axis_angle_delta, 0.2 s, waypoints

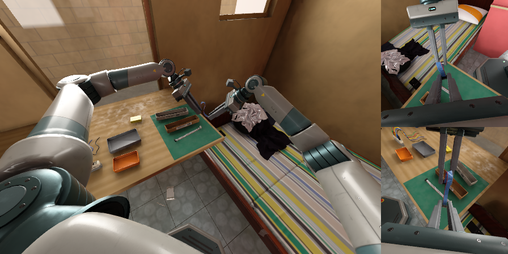R 665 156 143, -8 62 -78, 99 13 0, 17. L 648 226 169, 10 -60 -79, -99 -16 -1, 17. Camera 131 36 590, 64 30 -70, 42 -91 0

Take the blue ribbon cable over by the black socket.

right position: 2.0 1.0 -4.4; rotation: 0.99 0.03 -0.10 4.9; gripper: 1.4
left position: 2.1 0.8 3.8; rotation: 0.95 0.14 -0.28 7.0; gripper: 1.4
